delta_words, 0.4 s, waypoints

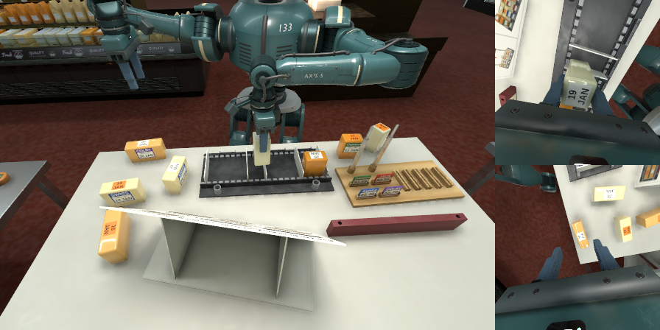R -323 283 611, 1 100 0, 5 0 -100, 57. L 34 429 497, 1 100 -1, -10 1 99, 45. Base. Camera 595, -1 73 69, 100 2 0

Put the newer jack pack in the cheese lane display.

R right 0 L left 8 down 15 away 5 cw 3 close 4 B500500500
